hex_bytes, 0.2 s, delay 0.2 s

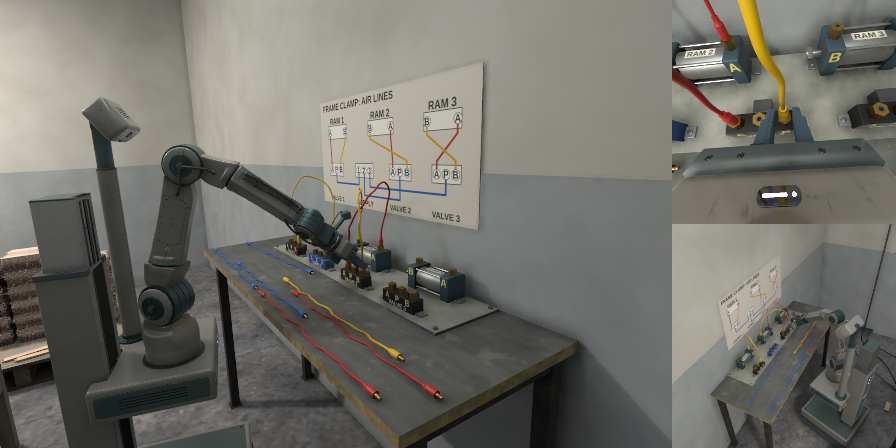R 58 350 1110, 64 67 37, 51 0 -86, 23. Base. Camera 429, -1 20 98, 100 4 0

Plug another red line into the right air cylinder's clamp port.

77A7FB6A58317E7889C9F800800800
